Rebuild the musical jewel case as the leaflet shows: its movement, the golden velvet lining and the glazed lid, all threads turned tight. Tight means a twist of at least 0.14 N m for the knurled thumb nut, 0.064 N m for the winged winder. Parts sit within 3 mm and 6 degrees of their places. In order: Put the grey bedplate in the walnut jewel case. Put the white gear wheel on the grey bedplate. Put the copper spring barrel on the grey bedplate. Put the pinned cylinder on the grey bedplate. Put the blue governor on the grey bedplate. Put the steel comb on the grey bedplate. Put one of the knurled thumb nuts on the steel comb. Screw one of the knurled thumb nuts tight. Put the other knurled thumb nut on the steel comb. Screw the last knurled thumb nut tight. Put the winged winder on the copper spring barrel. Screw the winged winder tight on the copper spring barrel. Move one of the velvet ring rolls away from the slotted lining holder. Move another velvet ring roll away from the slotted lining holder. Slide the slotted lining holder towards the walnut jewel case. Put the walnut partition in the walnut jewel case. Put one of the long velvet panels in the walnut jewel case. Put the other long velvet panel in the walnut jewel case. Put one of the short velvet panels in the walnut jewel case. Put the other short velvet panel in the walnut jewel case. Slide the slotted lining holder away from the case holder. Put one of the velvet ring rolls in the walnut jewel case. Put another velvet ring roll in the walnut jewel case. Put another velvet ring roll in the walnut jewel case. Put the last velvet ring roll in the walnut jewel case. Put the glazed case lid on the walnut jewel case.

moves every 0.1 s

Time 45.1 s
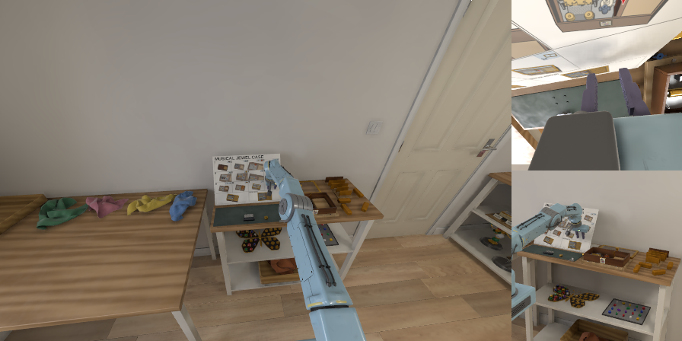C531 R522661464497594535600500510030e536607365

R501500500500500500500
hold
R500500500
hold
hold
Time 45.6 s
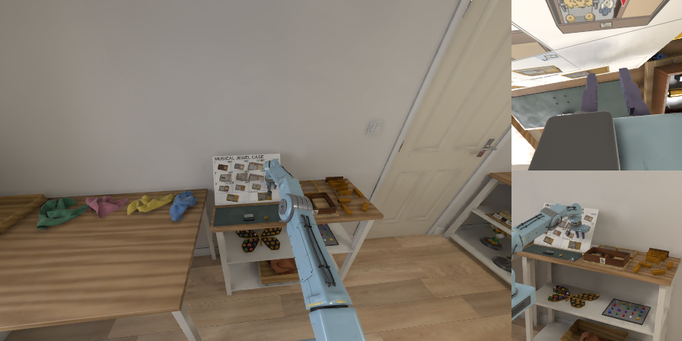C531 R522661464497593535600500509030e537607365

B500498500
B500490500
B500476500
B500462500
B500454500
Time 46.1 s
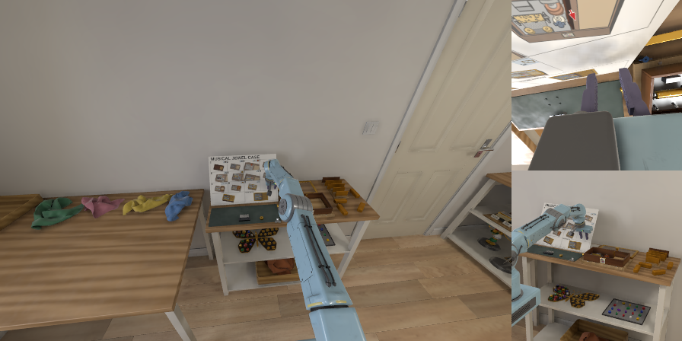C531 R522661464497593535600500509030e537607365

B500453500
B500461500
B500475500
hold
hold
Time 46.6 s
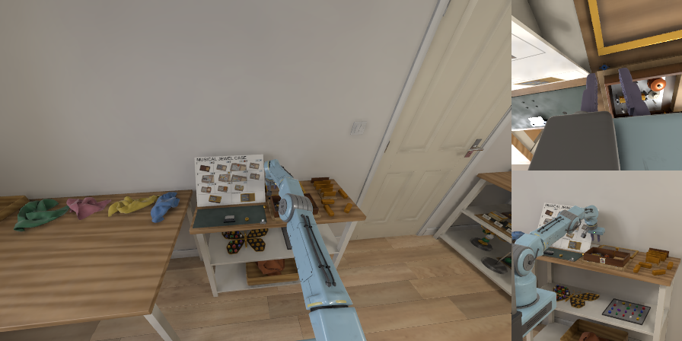C531 R522661464497593535600500510030e536607365

hold
hold
hold
hold
R500513500
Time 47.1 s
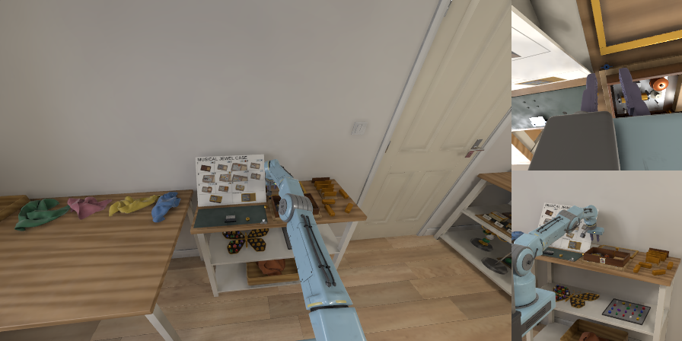C531 R522661464497593535600500510030e537607366

R500525500
R500528500
R500522500
R500512500
hold
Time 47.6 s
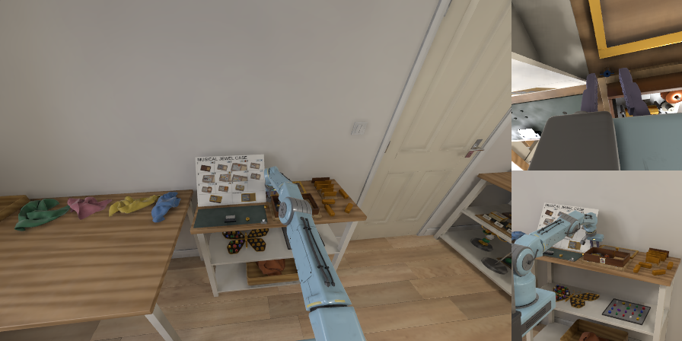C531 R522672464497594535600500510030e537612366

hold
R500500500
hold
hold
hold
R500508500
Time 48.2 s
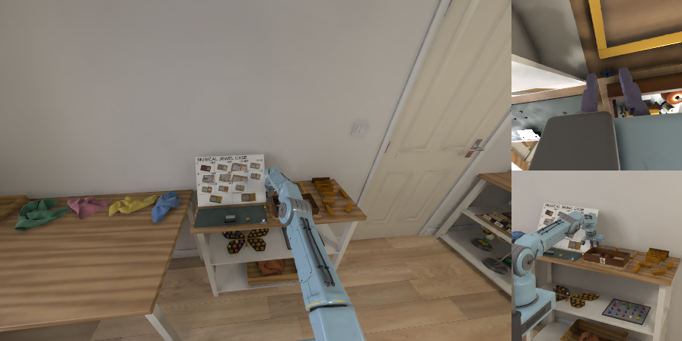C531 R522672464497593535600500510030e537612366

R500516500500499500500
R499519500
R500515500
R501509500
R502502500
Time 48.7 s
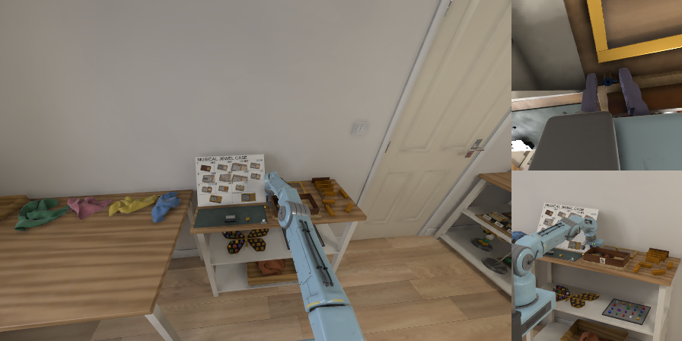C531 R522680464496594535599500510030e537617367

R502499500
hold
hold
R499500500500500501489
hold
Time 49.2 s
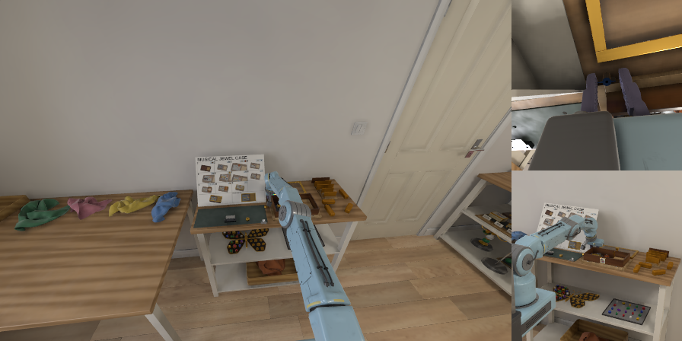C531 R522680464496593535599501510026e537616367

hold
hold
R500500500500500500493
hold
hold
hold
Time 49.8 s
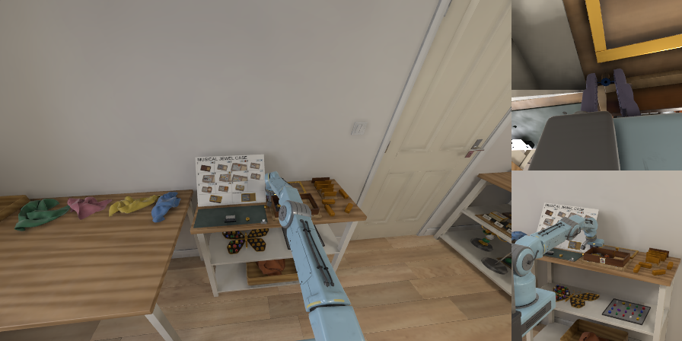C531 R522680464496593535599501510023e537616367

R500488500
R500475499
R501463498
R503461497
R509467492500499499500
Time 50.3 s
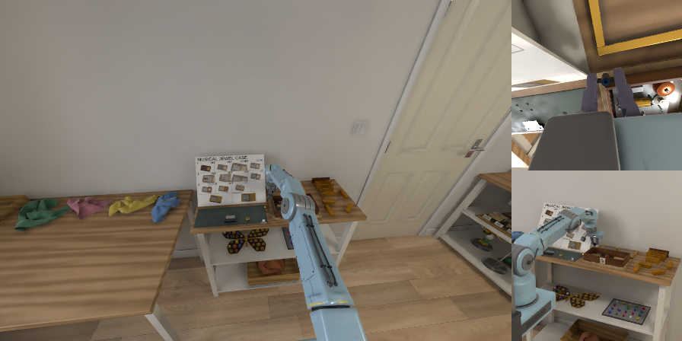C531 R523666463496593535599501510023e539606365

R517478486
R526493479500498500500
R531504474
R534510471500498500500
R535512470500497500500
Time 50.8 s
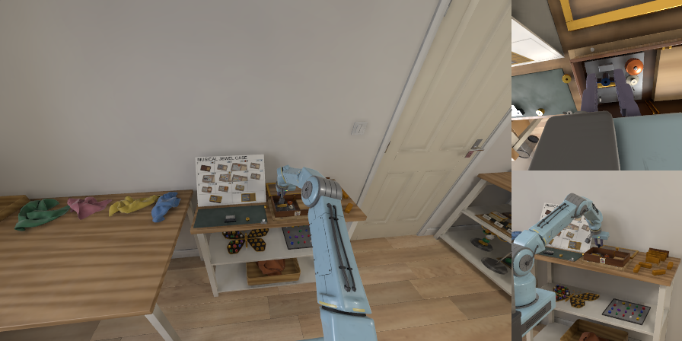C531 R536663452495593536599500513023e553584359

R536514470e534480486
R534515472500498499500e530485488
R524515480
R515514488
R507510494
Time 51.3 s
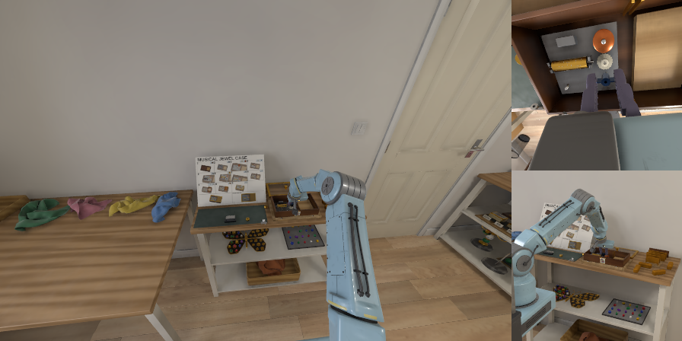C531 R552671439495593536599499516023e566577354

hold
hold
hold
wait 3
R500501500499500501500
hold
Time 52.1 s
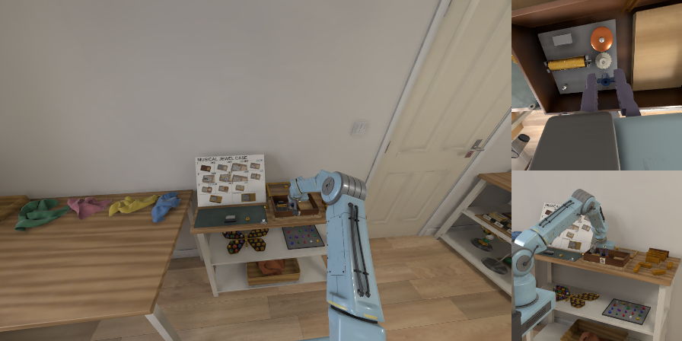C531 R552671439494593536599500516023e567578354

R500502500498500502500
R499503500
R500504500
R500504500
R500505500
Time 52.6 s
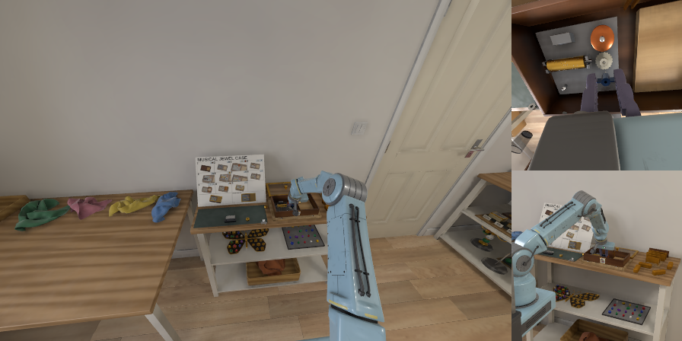C531 R552673439493594534599502516023e568580355

R500505500
R500504500
R500504500
R500505500
R500504500
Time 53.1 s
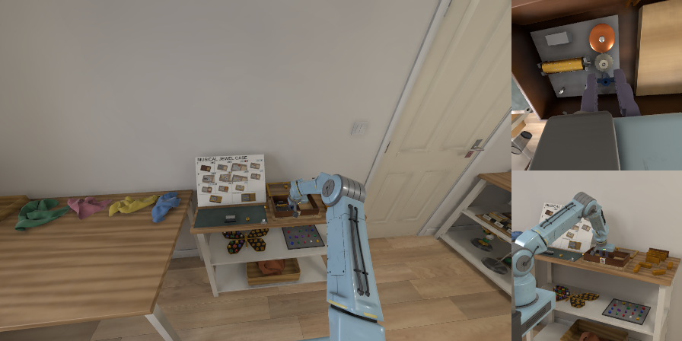C531 R552676439493594534599502517023e568581355

R500504500
R500504500
R500503500
R500502500
hold
R500500500
hold
